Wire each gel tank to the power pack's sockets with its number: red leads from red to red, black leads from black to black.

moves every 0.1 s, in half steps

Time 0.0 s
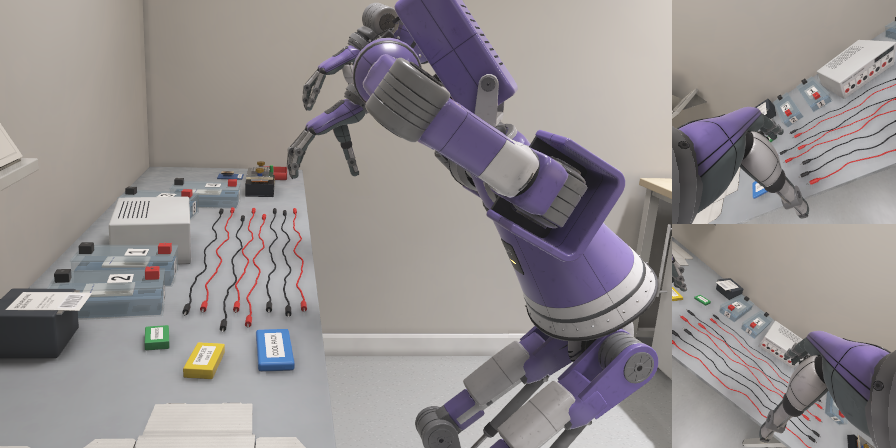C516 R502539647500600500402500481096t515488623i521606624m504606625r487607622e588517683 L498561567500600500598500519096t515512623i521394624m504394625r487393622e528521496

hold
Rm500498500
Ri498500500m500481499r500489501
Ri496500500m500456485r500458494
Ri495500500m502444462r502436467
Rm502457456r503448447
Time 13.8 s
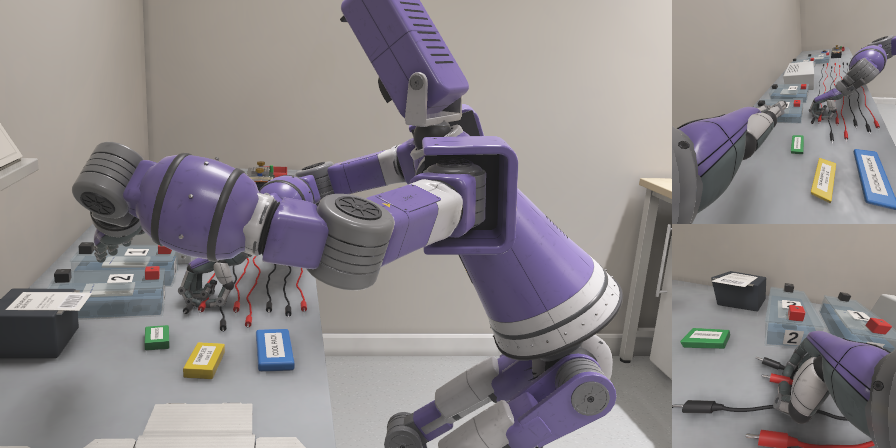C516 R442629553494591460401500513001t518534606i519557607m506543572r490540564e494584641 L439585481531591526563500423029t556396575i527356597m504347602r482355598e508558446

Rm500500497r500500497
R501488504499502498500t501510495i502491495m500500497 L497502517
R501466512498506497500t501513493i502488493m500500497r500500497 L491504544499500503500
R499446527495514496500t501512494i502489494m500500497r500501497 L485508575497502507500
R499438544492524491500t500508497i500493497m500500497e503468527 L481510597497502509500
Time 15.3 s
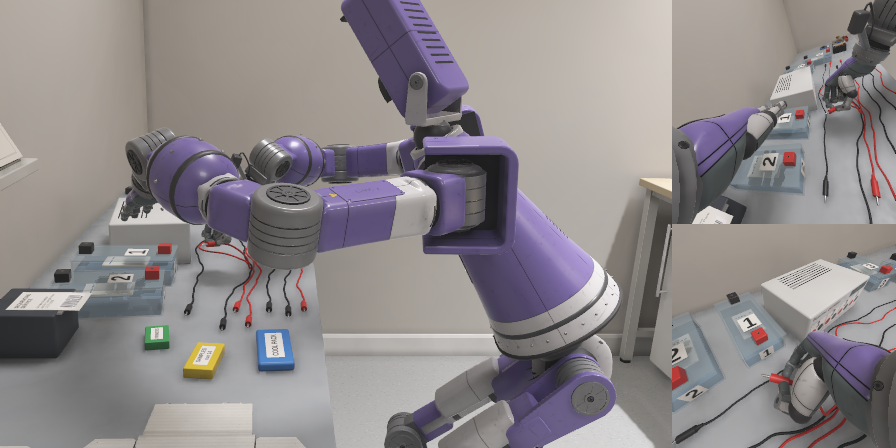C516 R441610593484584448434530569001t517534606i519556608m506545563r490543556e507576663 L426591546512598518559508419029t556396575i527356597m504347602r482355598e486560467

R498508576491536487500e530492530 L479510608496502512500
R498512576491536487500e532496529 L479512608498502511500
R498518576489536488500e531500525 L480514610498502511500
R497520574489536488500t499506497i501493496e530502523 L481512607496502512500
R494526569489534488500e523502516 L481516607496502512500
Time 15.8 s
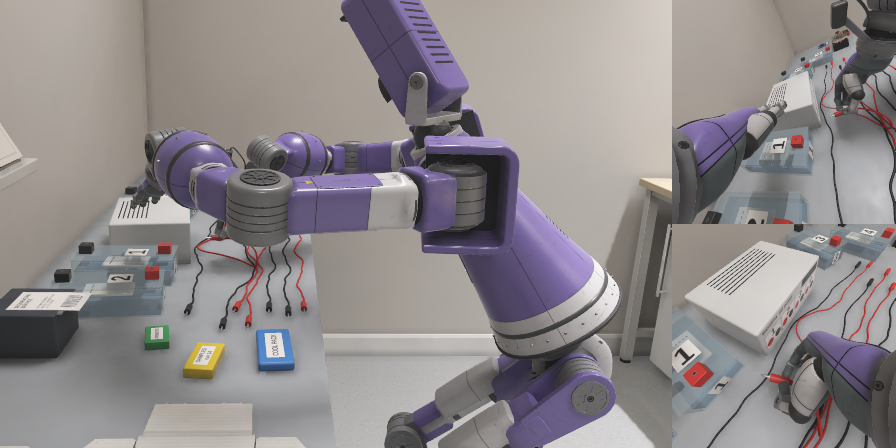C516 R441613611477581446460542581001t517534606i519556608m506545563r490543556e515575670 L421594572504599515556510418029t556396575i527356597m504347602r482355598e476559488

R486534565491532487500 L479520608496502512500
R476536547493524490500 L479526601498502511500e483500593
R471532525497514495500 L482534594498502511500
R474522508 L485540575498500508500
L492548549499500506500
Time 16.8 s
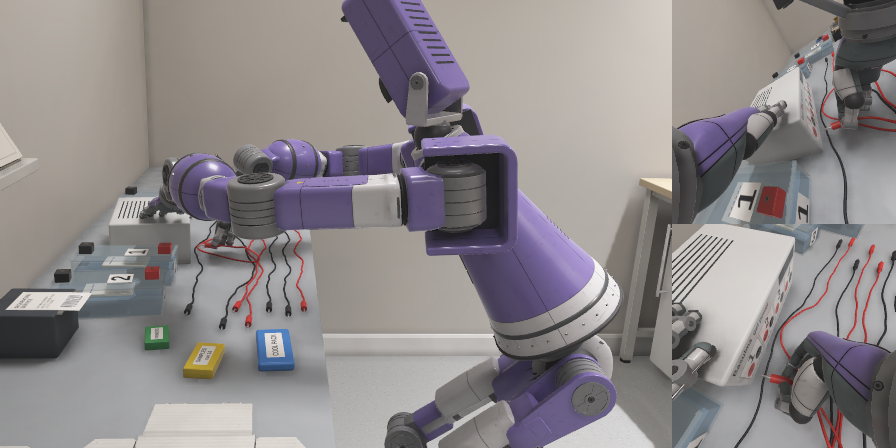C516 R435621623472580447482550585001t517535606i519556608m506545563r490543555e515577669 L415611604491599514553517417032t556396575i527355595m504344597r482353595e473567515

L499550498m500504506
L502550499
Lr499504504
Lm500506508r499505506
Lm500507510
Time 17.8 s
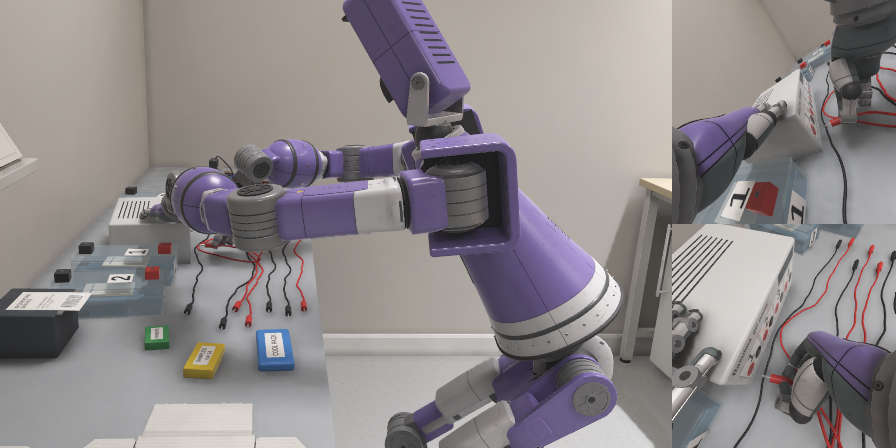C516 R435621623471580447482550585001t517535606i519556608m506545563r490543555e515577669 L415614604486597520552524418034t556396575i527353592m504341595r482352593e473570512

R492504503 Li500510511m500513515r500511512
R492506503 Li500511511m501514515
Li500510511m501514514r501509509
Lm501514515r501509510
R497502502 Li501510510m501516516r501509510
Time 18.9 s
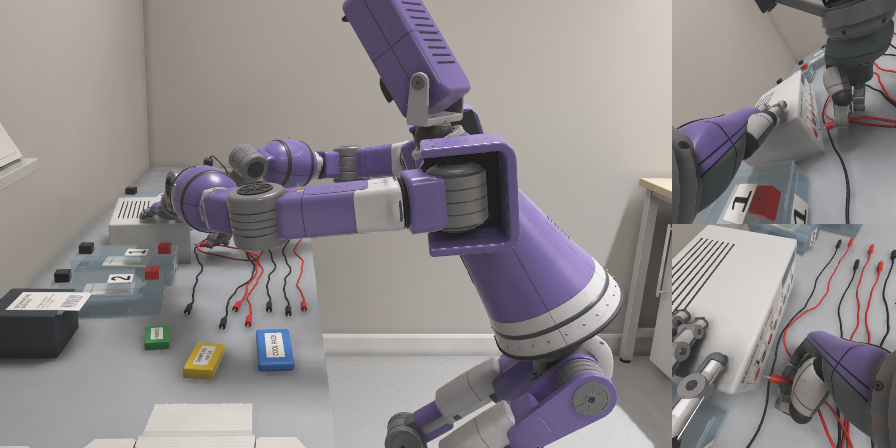C516 R432621623470580448484550585001t516535606i519556608m506545563r490543556e513577667 L414613605486597521552525418030t556396575i527356596m504345600r482355597e473570513

R482502498 Li500511511m501518517r501510509
R486504500 Li500510510m501518517r501510509
Rt500506497i502492496 L504546492m501519517
R493502500t501508496i502490494 Lr502509508
Rt501509496i502489494 Li501510509m502519517
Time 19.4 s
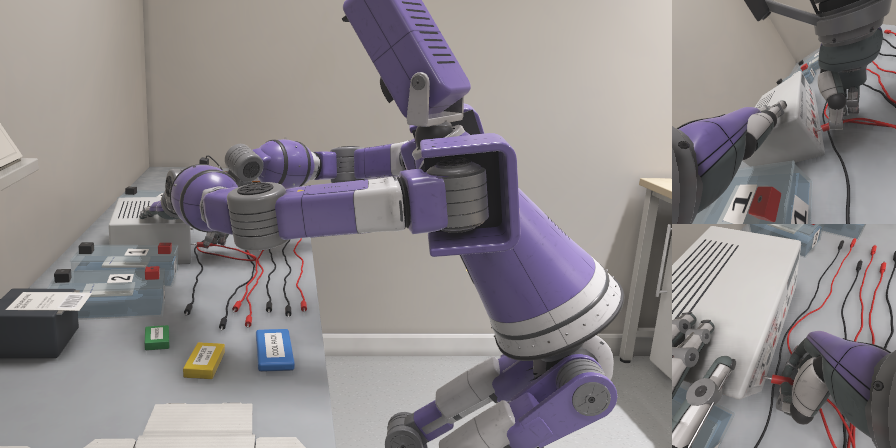C516 R430621623470580448485550585000t515535606i519556608m506545563r490543555e511578666 L414613605486597521552525418030t556396575i526357598m504346601r482356598e473570513

Rt502511494i502488492 Lr502509509
R497502499t502513494i503486491 Lm502519518r502510510
R500502500
R507504503t502512494 Lr502509509
R511504505t501508496i502490494 Lm501520518
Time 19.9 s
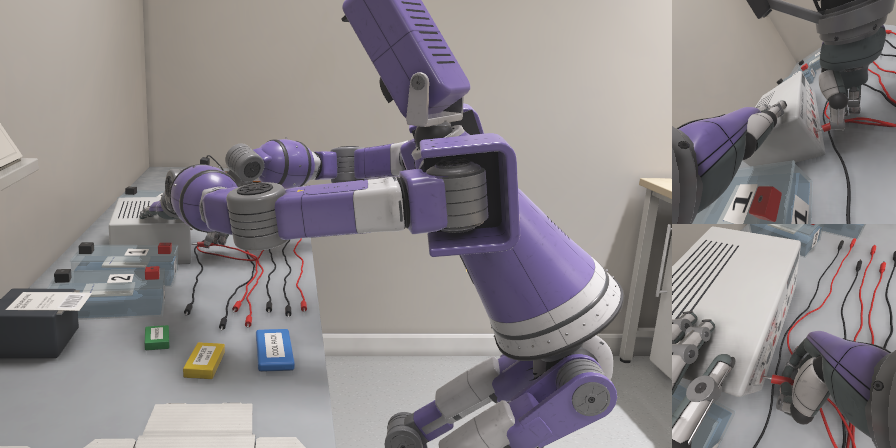C516 R430621622470580448485550585000t515535606i519555608m506545563r490543555e512578666 L414613605486597521552525418029t556396575i527357597m505346601r483356598e473570513

R508504504t501505498i501494497 Li500509509r501508508
hold
Ri500494496
Li500509509
Li500508509r501507508
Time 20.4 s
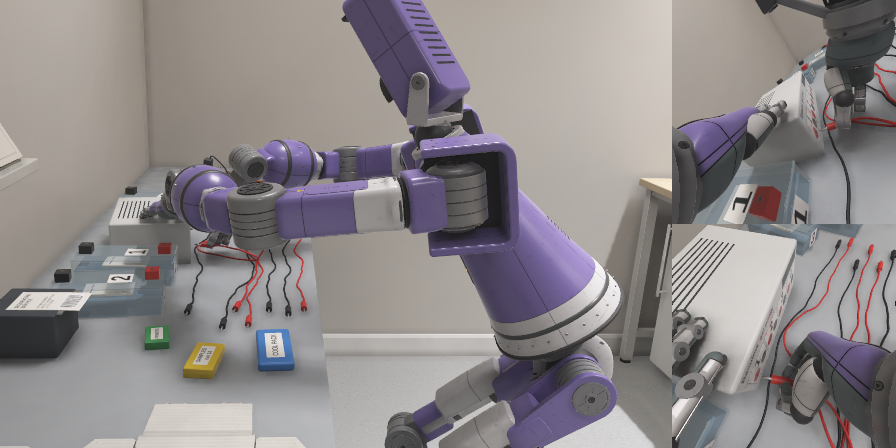C516 R432621623470580448485550585001t515535606i519556608m506545563r490543556e513578667 L414613605486597521552525418030t556396575i527357597m505346601r483356598e473570513

hold
hold
R497502502499502498500 Li500508508r501507507
R494504502 Li499508508m501521518r501508508
R491508501498504501500
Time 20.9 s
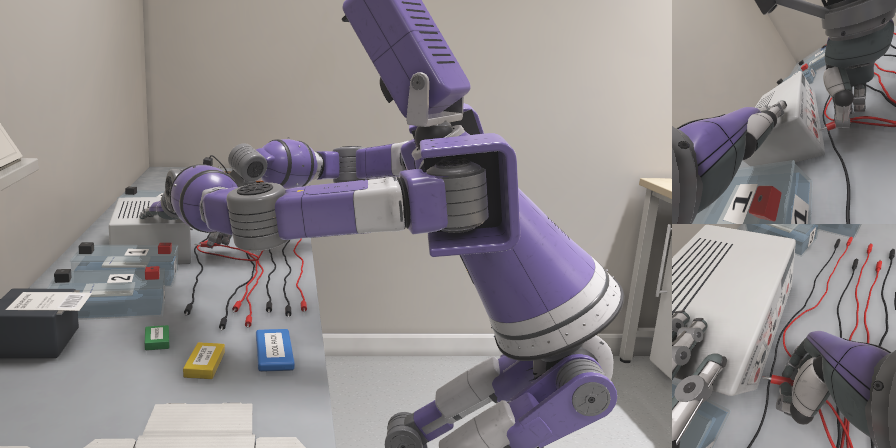C516 R432621623470580448486550585001t515535606i519556608m506545563r490543555e513578667 L414613605486597521552525418030t556396575i527357597m504346601r482356598e473570513

R488508501 Lr501507507
R486506500 Li500508507m501522518
R484502498 Li500507507r501506506
R487502499 Li500508507
R491502501 Lm501522519
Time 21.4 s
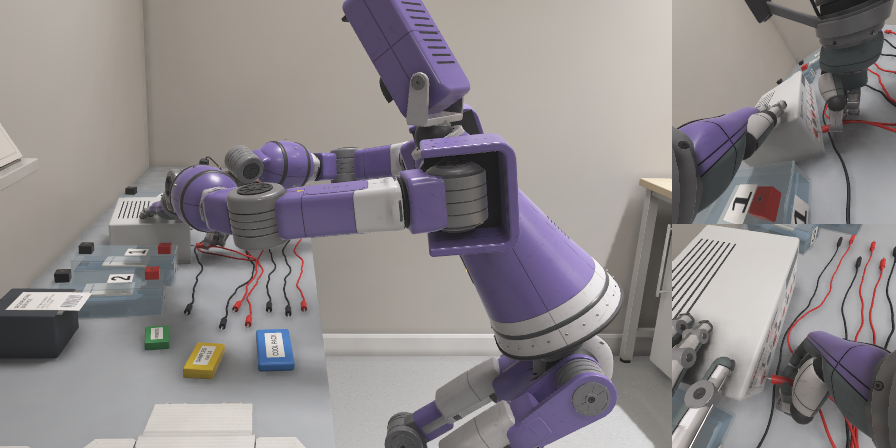C516 R430621622469579448486551585001t515535606i519556608m506545563r490543555e511578666 L414613605486597521552525418030t556396575i527357597m504346601r482355598e473570513

Lm501523519
Li500509508m501523520
R496504501 Li500507508
Rt502507497i502492495
R496502498t502510495i502489493
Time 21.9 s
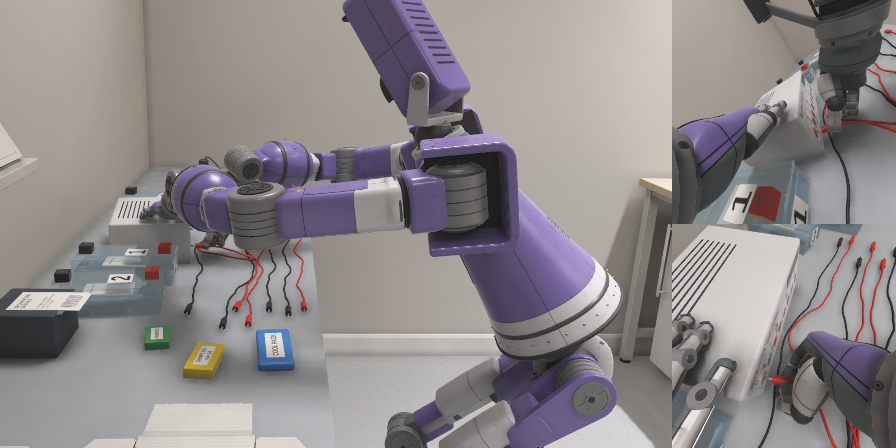C516 R429621623468579448486551585001t515535606i519556608m506545563r490543555e511578666 L414613605486597521552525418030t556396575i527357597m504346600r482355598e473570513

R496498498 Li500508508
R495496496t502513493i501487492 Lm502524521
R496496493t503515492i498487491
R493498493t503517490i498484488 Lr502506506
R491502497t504518489i503480484 Lm501525521
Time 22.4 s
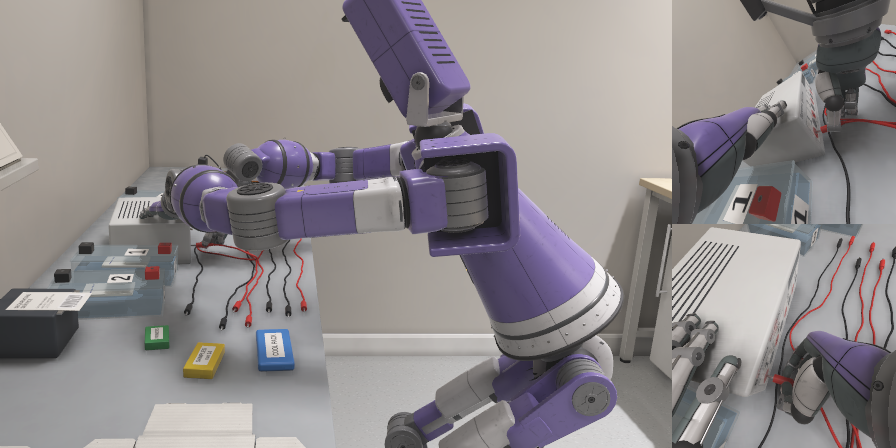C516 R429620621468579448486551585000t514536606i518556608m506545563r490543556e510578665 L414613605486597521552525418030t556396575i527357597m504346601r482355598e473570513

R487504499t504516491i504482486
R484502498t504518489i504480484
R481502496t505520488i505478482
R481502496t505521487i505477481e487492492 Li500507507
R481502496500500500500 Lm502526521
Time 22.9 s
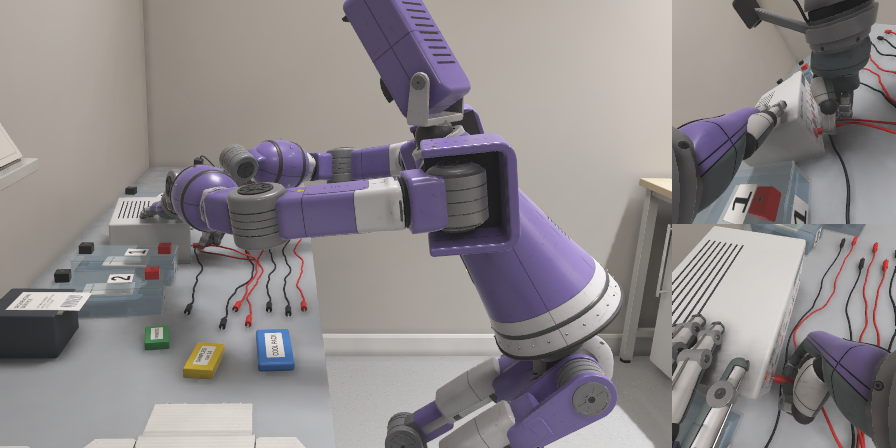C516 R427621621469579448487551585000t513536605i519556608m506545563r490543555e509578664 L414613605486597521552525418030t556396575i527357597m504346601r482356598e473570513

R481500496
R483502497 Lr501505506
Lr501505505
Lm502526521
Li500506507
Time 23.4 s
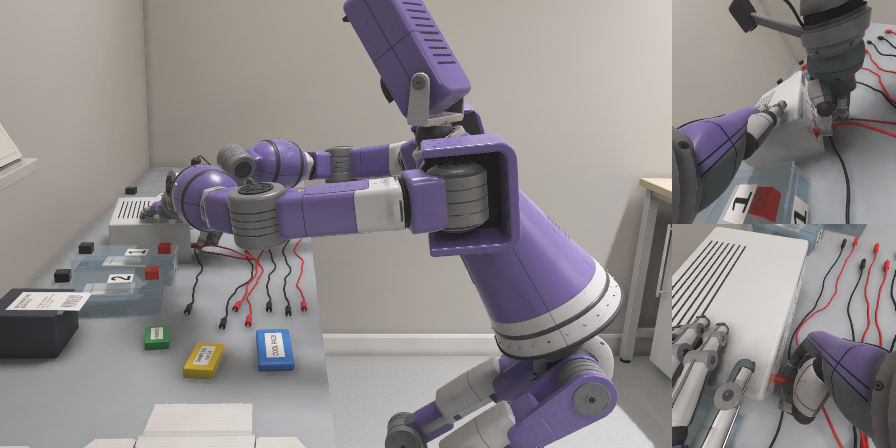C516 R426621621469580448487550585000t512536605i519556608m506545563r490543555e508577663 L414613605486597521552525419029t556396575i527357597m504346601r482356598e473570513

Rt506519489i505479482 Lm502527522
R490500499t505515493i504482486m500501499
R493500500t505510496i503486490 Li500506506
R496500501t504505498i502489492 Li500507507
R497502499t504503499i502492494 Li500506506
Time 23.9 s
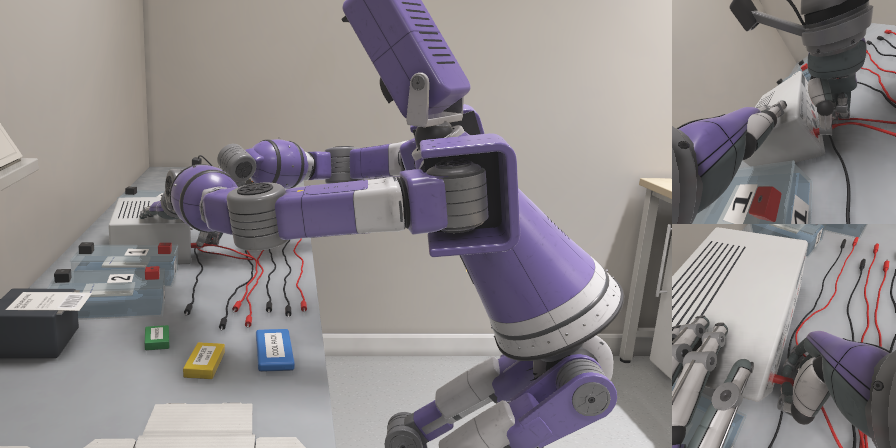C516 R426621621469580448487550585001t514535606i522556608m506546562r490543555e508577663 L414613605486597521552525418030t556396575i527357597m504346601r482356598e473570513

R497502499t503503500i500494496 Lm502528522
R497502499t503502499i497495496m500499501
Ri499496497r500500501 Lr502505506
Rt503501500i500497498m500499502r500499502
Rt502501500m500499503r500499503 Lr501504505
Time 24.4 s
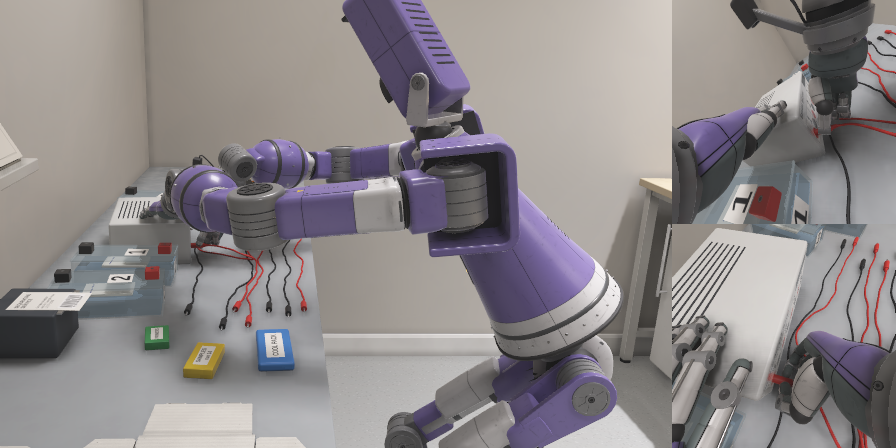C516 R426620621468579448486551585001t516535606i519556608m506545563r490543556e508577664 L414613605486597521552525418029t556396575i527357597m505346601r483356598e473570513

Rm500499504r500499503 Li500505505
Rt500501500i500498499m500500502 L504544492
Ri500499500m500500499r500500499 L504526495m501529522r501504504e500482532
Rt500499500i500501500m500501497 L502502496480500485500
Ri500502500 L502474489490500492500
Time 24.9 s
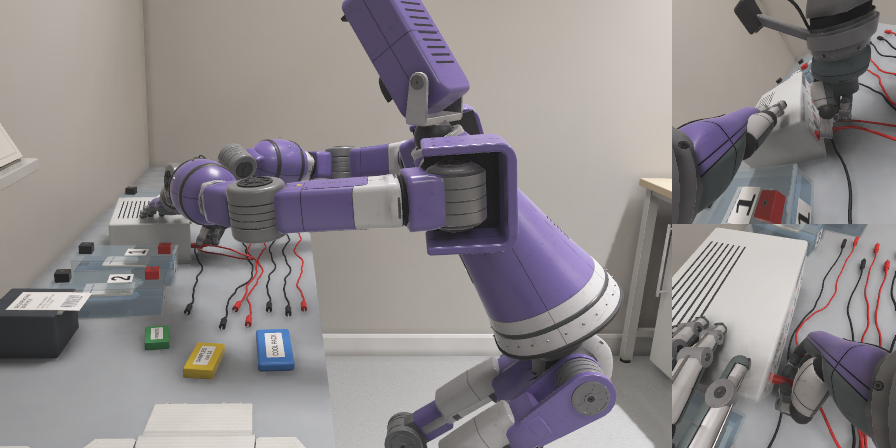C516 R426621621469579448487551585002t516534606i519557608m506545564r490542558e509577664 L414610605487597519552522418025t556396575i527361601m504351607r483359601e473567514

R497502499t500498500i500503500 L505450472503500501500m501527520r501501501
Rt500497500i500503500 L510442440505500497500i500497497m501524515r499497497
R500496500t500494501i499506500m500499502r500500501 L515442415502500489500i500495495m500506504r499496496e508470415
R510478508t501496500m500499505r500499504 L518456398500498486500m499481488
R523456509501498502500t501499500i499504500m500500506r500499505 L520468390499498484500m499475483
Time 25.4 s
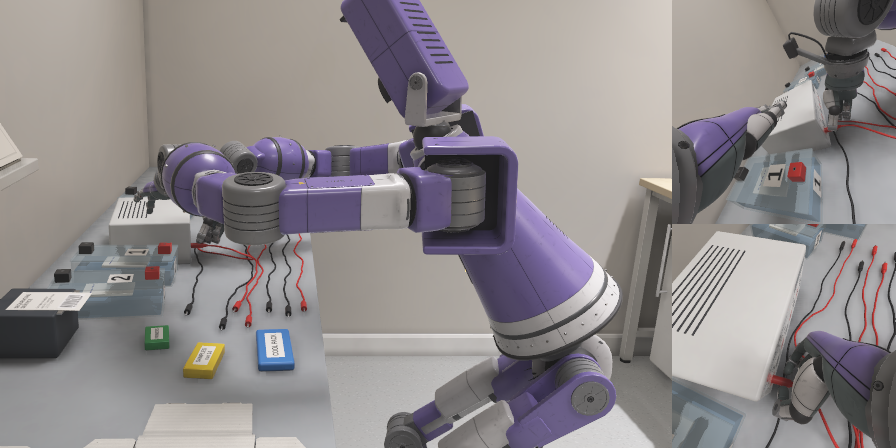C516 R427619621469579448487551585010t516528607i518563608m506544565r490542559e509577664 L417598589490597523554524419017t556396575i527357598m505371622r483355598e474562496

R529450478508488504500m500500506r500499506 L522476386499498484500m499480485
R530460437514480507500t501501500m500500506r500499505 L522482386500500486500m499490491
R526478410518474509500 L521484385500500486500m500493492e538496414
R522490401519472511500m500500503 L519486386502498484500e538492424
R519496400518472512500 L521486387500498486500e541496429
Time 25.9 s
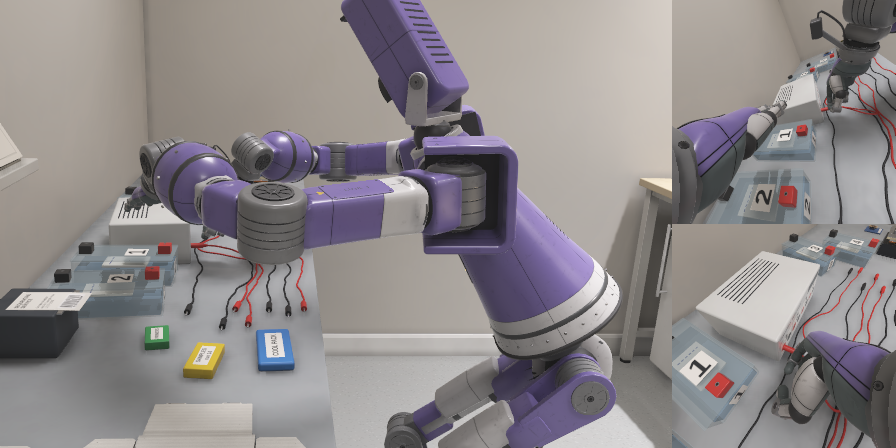C516 R434610606472583453468538587010t517529607i518565608m506544573r490540566e505574661 L423593560502597523558518420028t556396575i527357597m505348603r483355598e482561473

R519498400518472512500 L522488389500500486500e543500435
R519500400519472511500 L522490389500500486500e547496437
R521498399519472511500e456496443 L521488387502498484500
R522500401518472509500e459494439 L521488387503498486500
R521502399518472512500e461494435 L521488387501498487500
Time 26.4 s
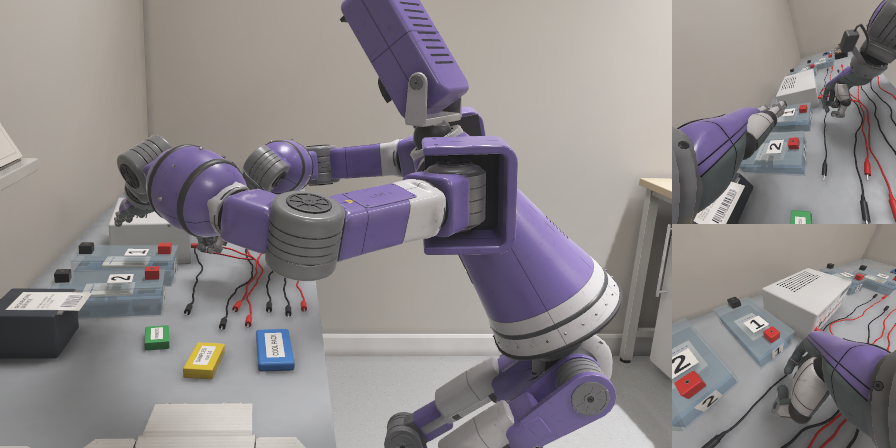C516 R439610580474588461444519580010t517529607i518565608m506544574r490540566e494574647 L428590531513596524560512421029t556396575i527357597m505347602r483355598e494560457

R518506398518472512500 L521492387500498486500
R517510400518472512500 L519490388500498486500
R510518414516476509500 L518490391500500486500
R501526427512482507500e480502439 L520488390500500486500
R493530447507488503500 L519488393501498487500
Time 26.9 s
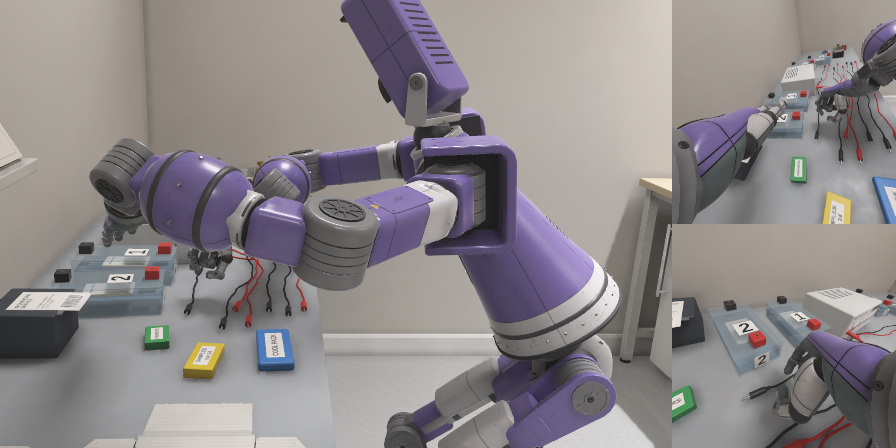C516 R442614556474591469426502567010t517529607i518565608m506544574r490540566e486574628 L434587501525594525562504422029t556396575i527357597m505347602r483355598e504560449

R489528466 L518488401501498487500
R492520484500498500500 L516490412501498490500
L514492431500500493500
L509496460e505492497
Le502492499
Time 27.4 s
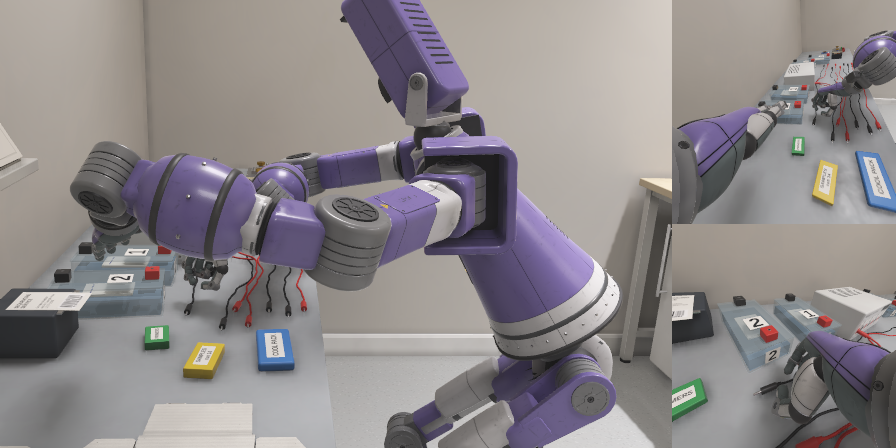C516 R440618552474591469424501565010t517529607i518565608m506544574r490540566e485576624 L438585481531591526563501423029t556396575i527357597m505347602r483355598e507559446

L499500498
L498502501499500498500
hold
L500500500
hold
R502498499
R503498498
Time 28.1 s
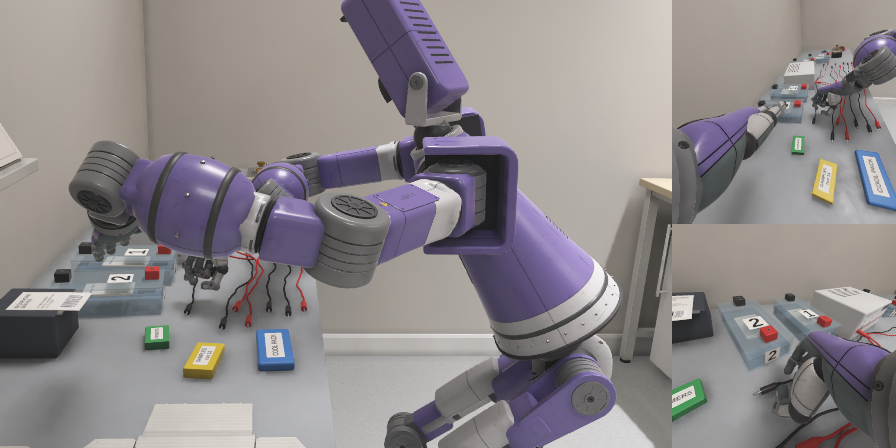C516 R440618552474591469424501565010t517529607i518565608m506544574r490540566e485576624 L438585481532591526563500422029t556396575i527357597m505347602r483355598e507558447

R503498498
hold
hold
R489512483501502502500
R478524467501504502500
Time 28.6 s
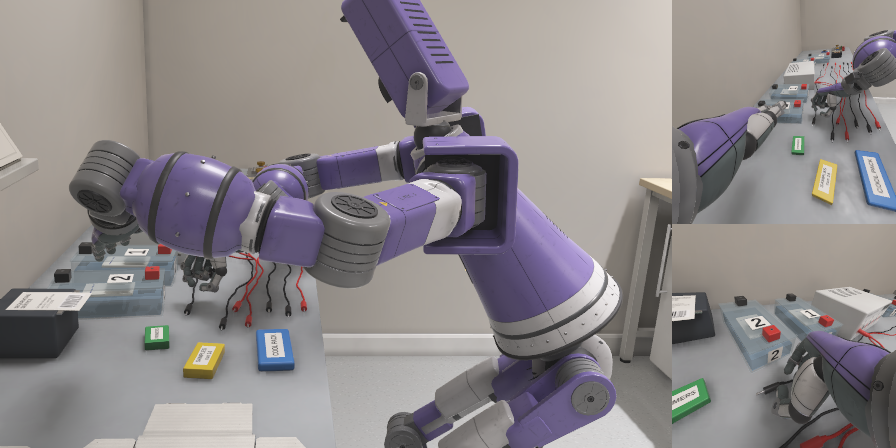C516 R440618551474591469425500566010t517529607i518565608m506544574r490540566e485576622 L438585481532591526563500422029t556396575i527357597m505347602r483355598e507558447

R477538465500506500500
R480542475
R488538486
R494530494e502510492
R499516498
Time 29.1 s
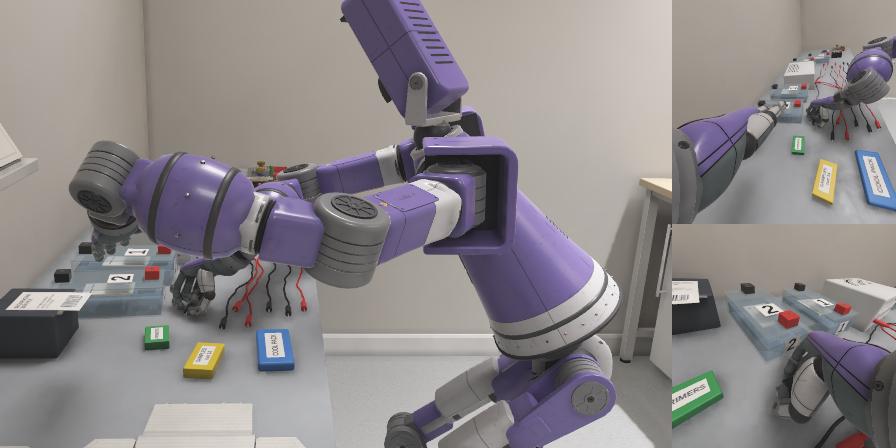C516 R435628545473591470427500568010t517529607i518565608m506544574r490540566e485581615 L438585481532591526563500422029t556396575i527357597m505347602r483355598e507558447

R500504500498498501500
R507500503498486501500
R513500505501472502500
R516498506501466502500
R519498507500464500500e505488547
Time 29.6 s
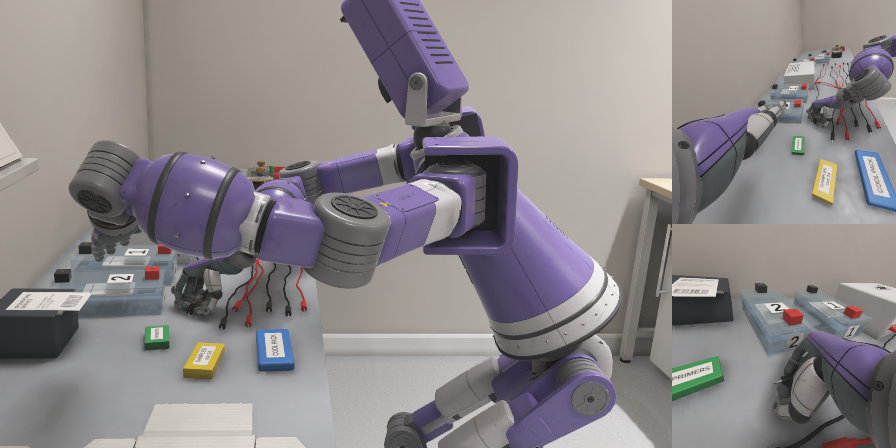C516 R438628545478591465415500552010t517529607i518565608m506544574r490540566e486580621 L438585481532591526563500423029t556396575i527357597m505347602r483355598e507558447

R519500507500464500500e506486549
R517500508500464500500e510488547
R517500508500464500500e511490545
R519500507500464500500e511490545
R519502507500464500500e511490541
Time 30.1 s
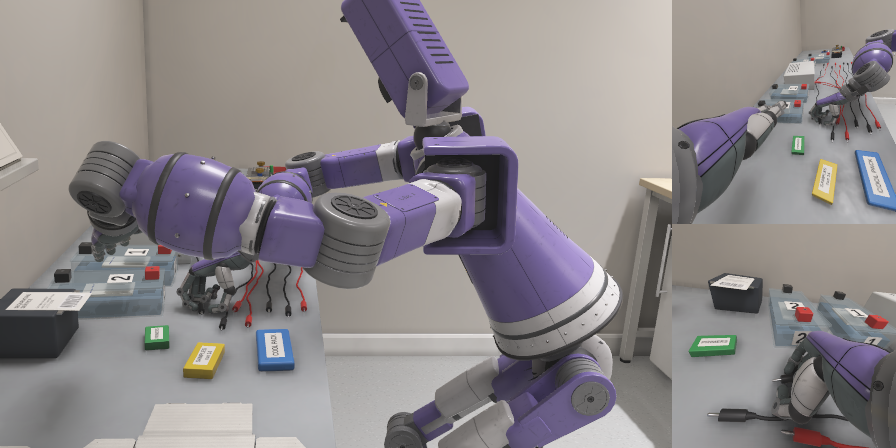C516 R443628547489591461403499525010t517529607i518565608m506544574r490540566e488577633 L438585481532591526563500423029t556396575i527357597m505347602r483355598e507558447

R514500507500468500500
R508498504499478498500
R504500502
R500500500
hold
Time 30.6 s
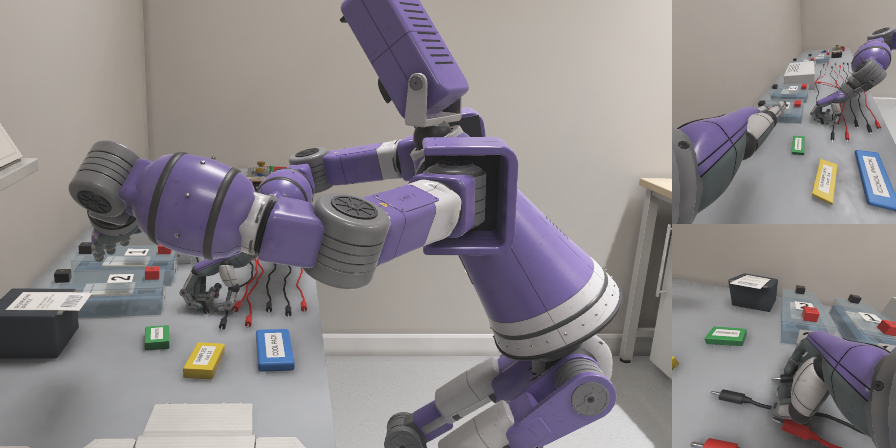C516 R446628548496591459400500509010t517529607i518565608m506544574r490540566e490576639 L438585481532591526563500423029t556396575i527357597m505347602r483355598e507558447

hold
hold
hold
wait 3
R500498500
hold
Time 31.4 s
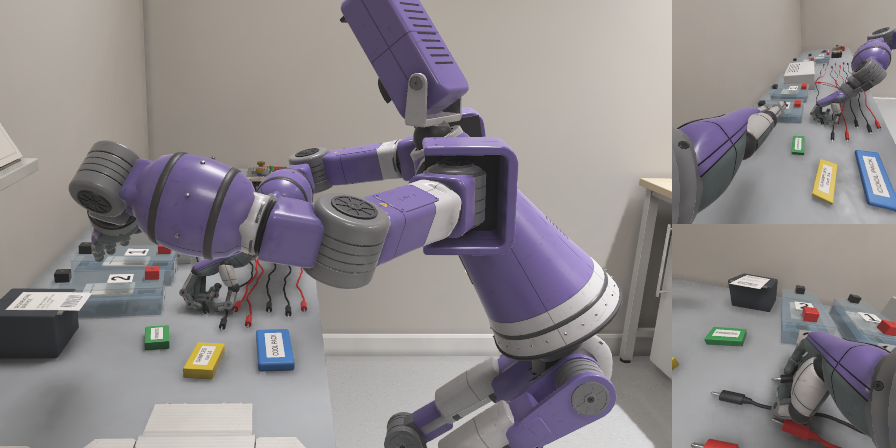C516 R446628548496591459400500509010t517529607i518565608m506544574r490540566e490576638 L438585481532591526563500422029t556396575i527357597m505347602r483355598e507558447

R500498500
R502484506
R502466513
R502456528
R502458539
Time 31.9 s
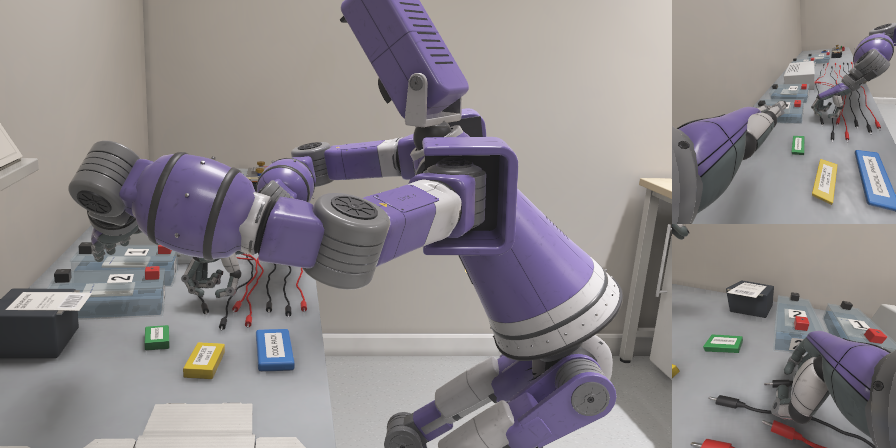C516 R446622550496591459400500509010t517529607i518565608m506544574r490540566e491573642 L438585481532591526563500422029t556396575i527357597m505347602r483355598e507558447

R502468539e515472536
R503478534
R502488521
hold
hold
R500500500
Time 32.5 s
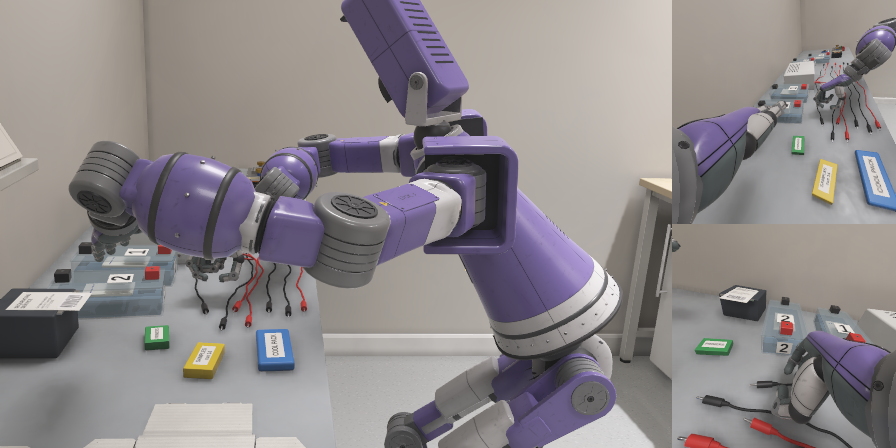C516 R447617557496591459400500509010t517529607i518565608m506544574r490540566e494569648 L438585481532591526563500423029t556396575i527357597m505347602r483355598e507558447

hold
R493496507500488500500
R485492513502474499500
R478488517502466499500
R478488517500464500500
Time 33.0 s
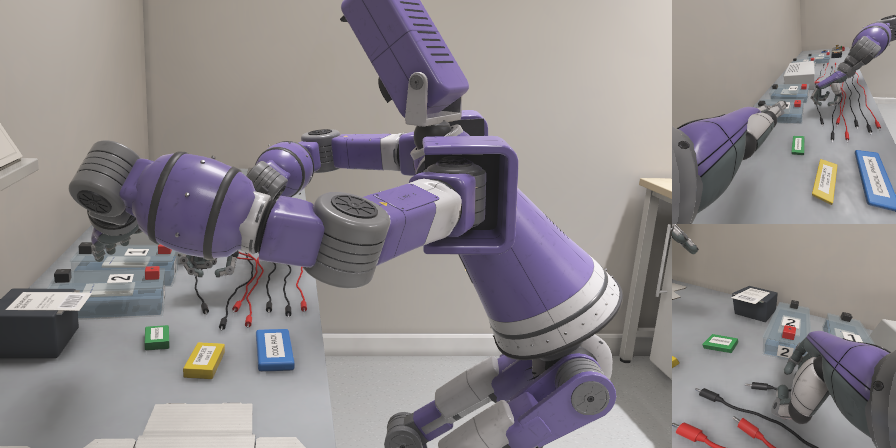C516 R444615560503591460400501494010t517529607i518565608m506544574r490540566e495566651 L438585481532591526563500422029t556396575i527357597m505347602r483355598e507558447

R480492516500464500500
R479496512500466500500e503478508
R486510500500476500500
R495522486499488503500
R502522484
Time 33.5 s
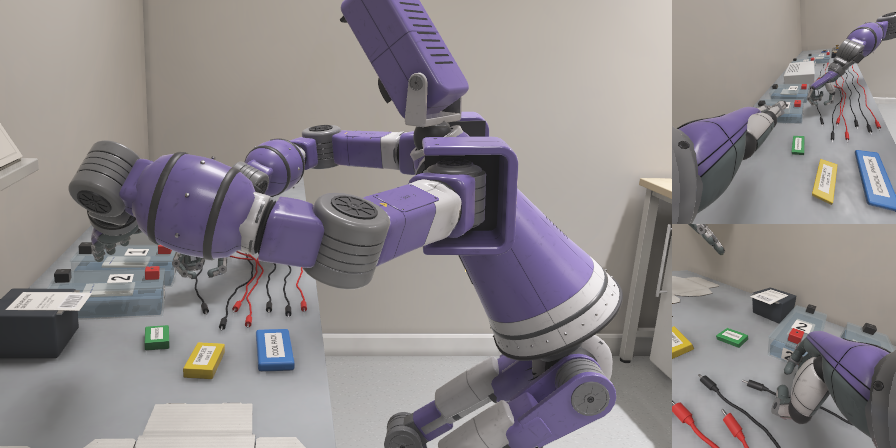C516 R441617560512591461405500470010t517529607i518565608m506544574r490540566e496564652 L438585481532591526563500423029t556396575i527357597m505347602r483355598e507558447

hold
R502502499500500500500
hold
hold
hold
R506512477
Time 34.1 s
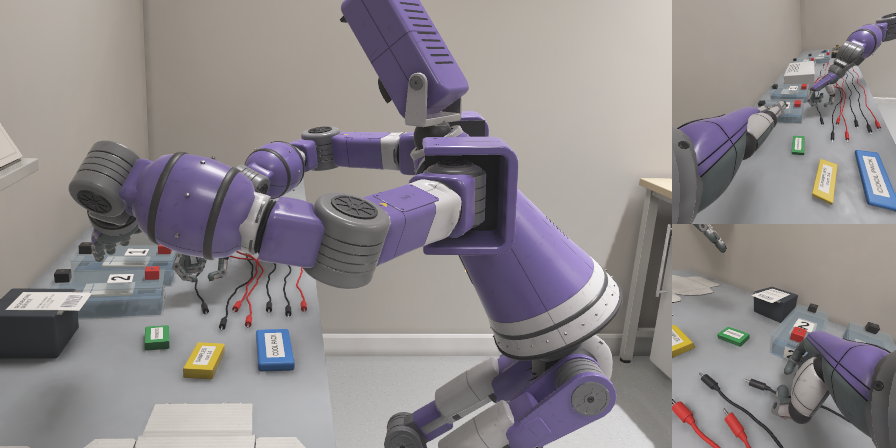C516 R441618560512591461405500470010t517529607i518565608m506544574r490540566e495565652 L438585481532591526563500422029t556396575i527357597m505347602r483355598e507558447

R511526456
R514538452
R510542464499500498500
R505540479e493518483
R503532491e497514488
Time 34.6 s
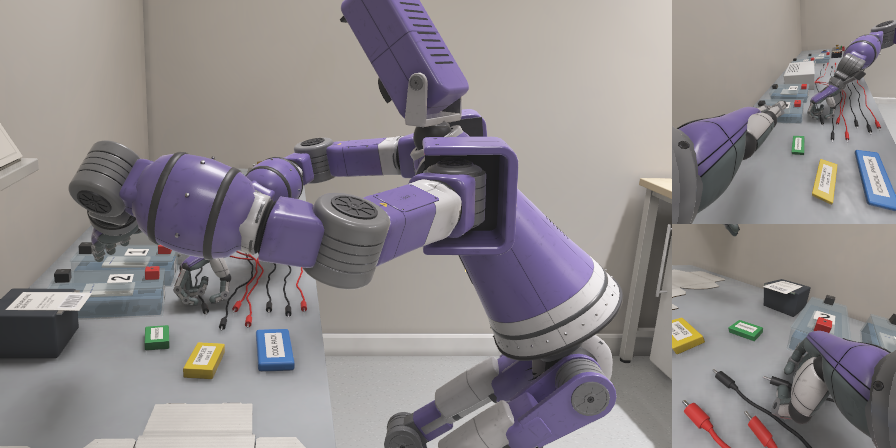C516 R443626551513591461405501470010t517529607i518565608m506544574r490540566e492571645 L438585481532591526563500422029t556396575i527357597m505347602r483355598e507558447

R501516497
hold
hold
Rt500503500i500497500
Rt500505500i500495500
hold
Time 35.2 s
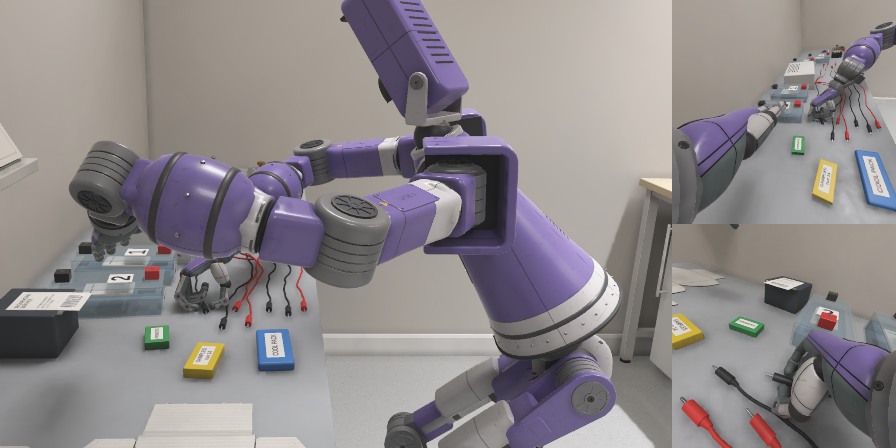C516 R444629550513591461405500470007t518531606i518562608m506544574r490540566e492572644 L438585481532591526563500422029t556396575i527357597m505347602r483355598e507558447

Ri501495500
Ri501495500
Rt500501500i501495500 L499500506498500501500
R500502500t500499499i500498499 L494504531498500504500
R501498502t501505497i501494496m500500498r500500498 L490506560499500506500
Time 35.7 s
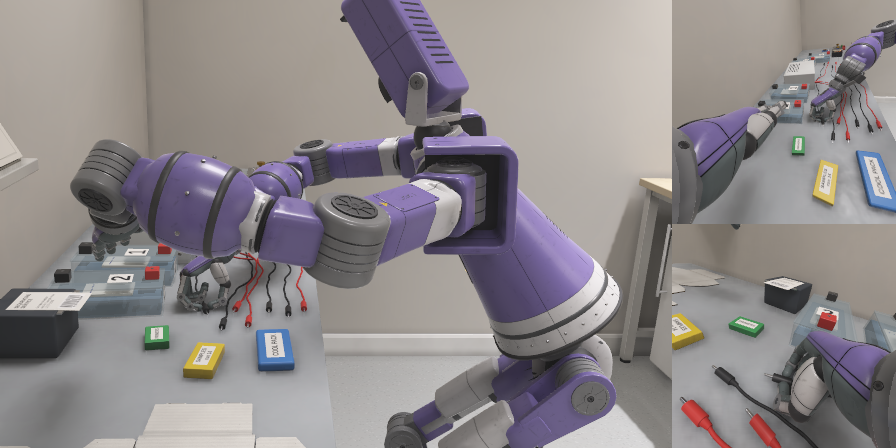C516 R443629550513591461405500470002t518534606i519557608m506544574r490540566e492572644 L437585483531592525563500423029t556396575i527357597m505347602r483355598e507558447

R501480509499504498500t501511494i502490493m500500497r500500497 L487510588497502507500
R500456517499510498500t500509496i501493496m500500497 L486510604497502509500
R498444533498520494500t500505498i500495498m500500497r500500497 L486510611496502512500e475498517
R497446543496530491500m500500497r500500497 L487510613498502511500
R497458553494534487500m500500497 L484508609498502511500
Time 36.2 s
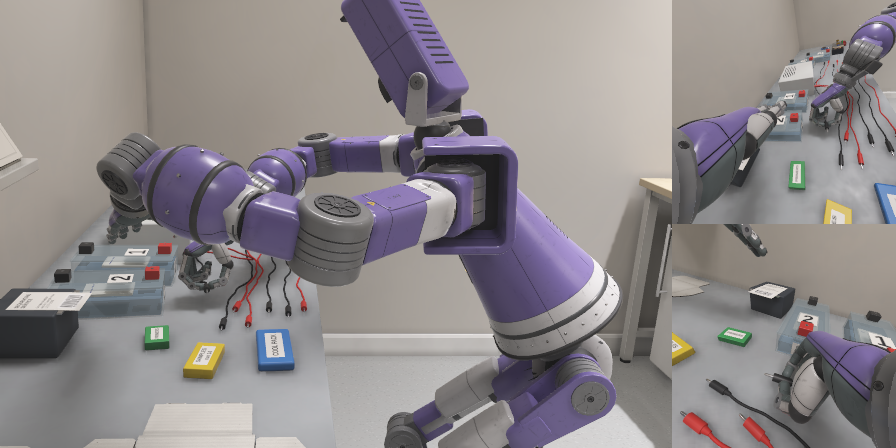C516 R443619556511590458402504483000t518535606i519556607m506544570r490540561e494568649 L434588509524595522562503421029t556396575i527357597m505347602r483355598e501559451

R496464558494536487500m500500497r500501497e523480538 L484510612498502511500
R497472560494536487500e523482535 L484510609496502512500
R495478561495536489500m500500497r500501497e524488532 L486510611496502512500
R495484561495536489500e524490532 L485510607498502511500
R495486564495536489500m500500497r500501498e526492531 L484510609498502511500
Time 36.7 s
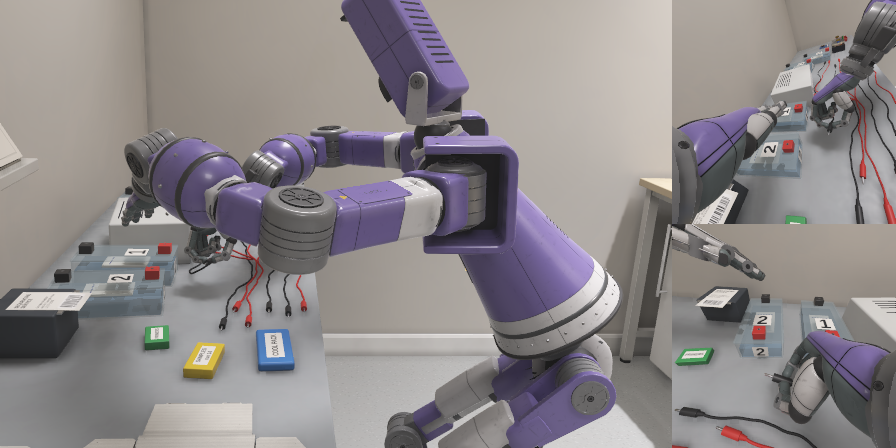C516 R442612570506587451402513512000t518535606i519556607m506544566r490541558e501564659 L430590535515597519560506420029t556396575i527357597m505347602r483355598e490560462

R496488565494536487500e527494530 L484510609496502512500
R496490565494536487500e526492528 L484508609497502514500
R496496565495536489500m500501499r500501499e525492526 L486514611498502511500
R495498564495536489500 L484512609498502511500
R496498563495534489500 L483512608496502512500e464492582
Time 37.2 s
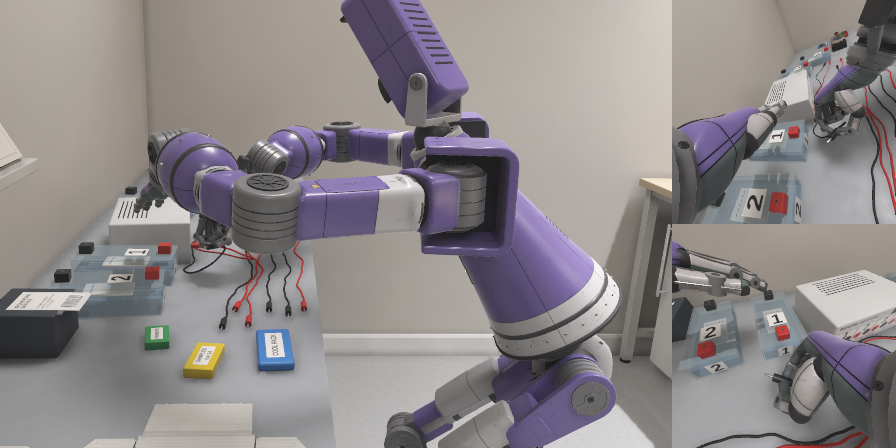C516 R441610587497584445413525542001t518535606i519556607m506544563r490543556e508562666 L426593564506599516557509419029t556396575i527357597m505347602r483355598e479559480

R496500565494536487500 L484516609496502512500e469492586
R496502565494536487500 L484520609496502512500e474498590
R495504564495536489500 L486524604496502512500e479504591
R496506563495536489500 L487530598498502511500e485508589
R498508564495536489500 L487538588498502511500
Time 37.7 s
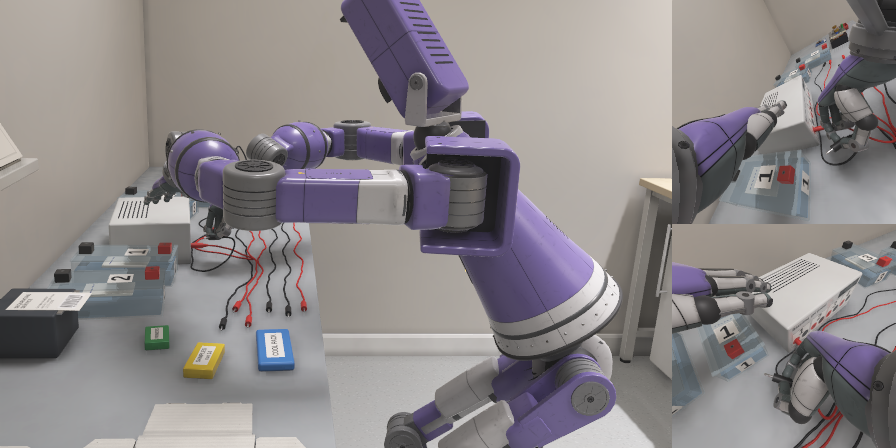C516 R440610604487581443434536566001t518535606i519556607m506545563r490543556e514562671 L422598592496599512555512417029t556396575i527357597m505347602r483355598e472559504

R496512565495536489500 L490546564
R494516562495536489500t501506498i501494498 L493550536
R494518559494536487500 L496550515
R491520559494536487500 L498546504501500502500
R486526555495534489500 L500542500
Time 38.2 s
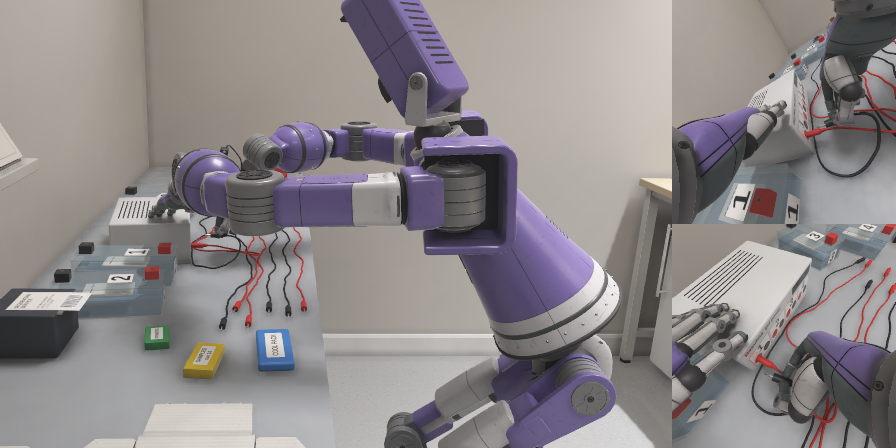C516 R438614622476580445466547582000t518535606i518556608m506545563r490543556e518563674 L420610605492599512553515417030t556396575i527356597m505345599r483355597e472565514

R480532549496530491500 L501546497m499500500
R472532533498520494500e486506490 L499550498m500503505
R466528518498510497500e478500486 L499554498m500506508r500503503
R475516505e482500488 L499548498i500505506m500507510r500505505
R488508503 Lm499509511r500506507
